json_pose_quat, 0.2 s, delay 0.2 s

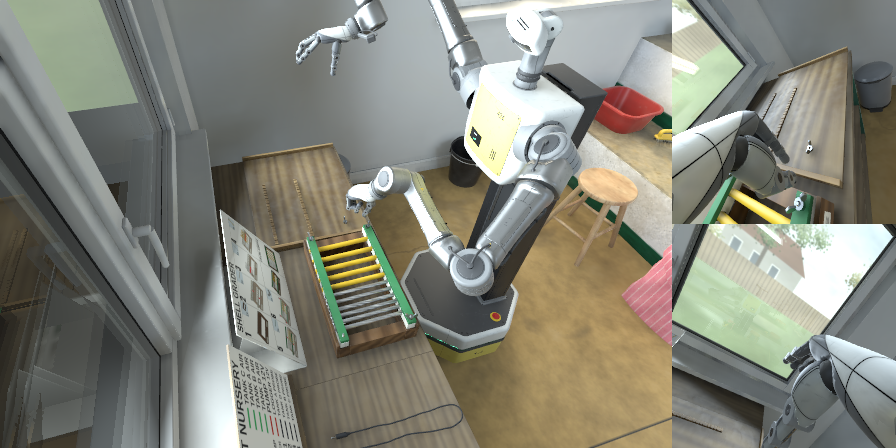R 589 -355 492, 43 0 -90, 89 -15 43, 104, tips 9 -10 133, 25 112 135, 7 113 135, -11 113 131. L 538 -6 136, 0 -1 -100, -66 76 0, 5, tips 16 -35 134, 17 -66 135, 7 -47 80, -11 -43 71. Base. Camera 894 897 1101, -20 -66 -73, -96 28 0
{"right": {"position": [0.589, -0.355, 0.492], "rotation": [0.144, 0.739, 0.636, 0.168], "gripper": 0.104, "thumb": [0.009, -0.010, 0.133], "index": [0.025, 0.112, 0.135], "middle": [0.007, 0.113, 0.135], "ring": [-0.011, 0.113, 0.131]}, "left": {"position": [0.538, -0.006, 0.136], "rotation": [0.003, 0.350, -0.937, 0.002], "gripper": 0.005, "thumb": [0.016, -0.035, 0.134], "index": [0.017, -0.066, 0.135], "middle": [0.007, -0.047, 0.080], "ring": [-0.011, -0.043, 0.071]}, "base": [0.000, 0.000, 0.000]}

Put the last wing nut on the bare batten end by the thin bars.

{"left": {"position": [0.543, -0.018, 0.129], "rotation": [0.000, 0.485, -0.875, 0.002]}}
